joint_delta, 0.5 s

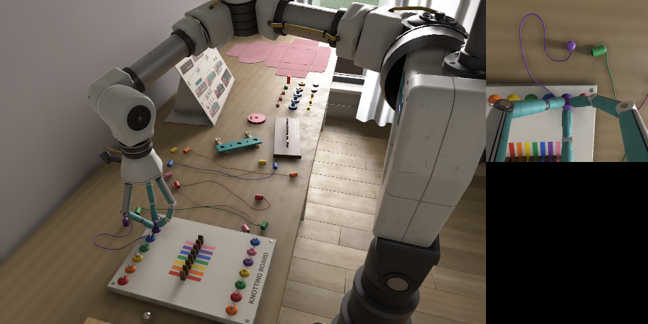R joints 98 18 -111 87 -85 73 3, 511 20 41, -1 -4 -100, -43 -90 4, 8, tips 0 -10 197, 9 6 198, -9 6 198. Torso joints 338. Base. Camera 114 502 645, 28 -76 -59, -93 -36 1

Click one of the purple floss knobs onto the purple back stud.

R489499495493492492497514t500520492i473484487m527484486
